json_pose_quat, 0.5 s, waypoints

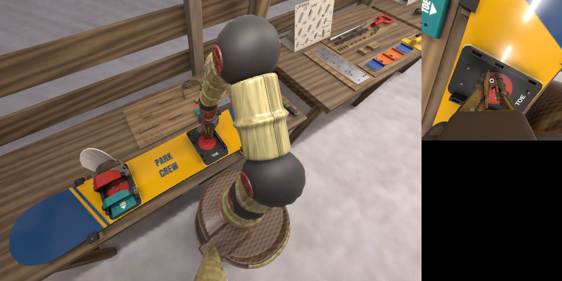R 418 -122 53, 1 0 -100, -90 -43 0, 10. Base. Camera 28 152 867, 38 -28 -88, -59 -81 0
{"arm": {"position": [0.418, -0.122, 0.053], "rotation": [0.000, 0.844, -0.536, 0.003], "gripper": 0.010}, "base": [0.000, 0.000, 0.000]}

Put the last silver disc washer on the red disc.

{"arm": {"position": [0.418, -0.122, 0.059], "rotation": [0.000, 0.844, -0.536, 0.004], "gripper": 0.025}}
